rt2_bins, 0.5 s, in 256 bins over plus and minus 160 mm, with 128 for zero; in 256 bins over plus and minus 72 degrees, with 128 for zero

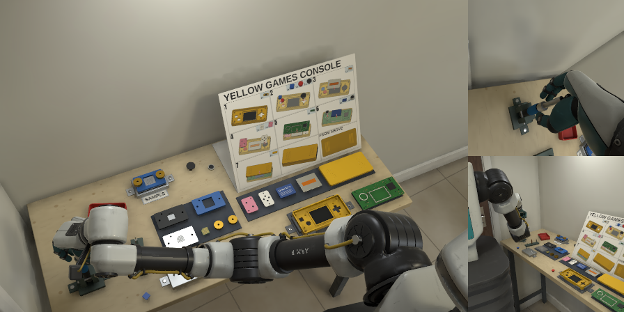R 563 -428 941, 1 1 -100, 84 -55 0, 27, tips 15 26 124, 24 68 125, 7 68 125, -10 41 65, -22 40 58. Base. Camera 361 111 1993, -16 -57 -80, -97 22 4

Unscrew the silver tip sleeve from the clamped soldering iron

0 129 129 127 127 128 64 184 128 128 128 128 128 128 128 127 129 128 128 129 128 128 128 128 128 128
